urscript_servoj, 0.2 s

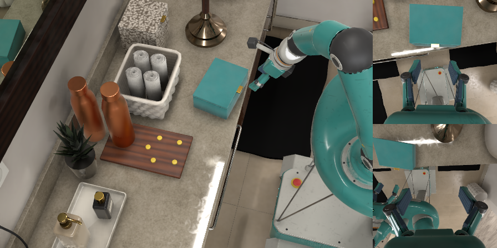R joints -6 19 83 -20 80 9, 488 -253 310, 0 0 -100, 0 -100 0, 96. L joints -43 31 127 -68 30 90, 412 -37 160, 43 -8 -90, -19 -98 0, 60. Torso joints 520. Camera 318 897 1385, 18 -50 -85, -96 -27 -4
servoj([-0.0960, 0.3353, 1.4552, -0.3533, 1.3977, 0.1658]) # right
rq_move(0) # right
servoj([-0.7549, 0.5368, 2.2078, -1.1795, 0.5266, 1.5667]) # left
rq_move(96) # left
set_torso([0.520])

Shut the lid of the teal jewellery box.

halt
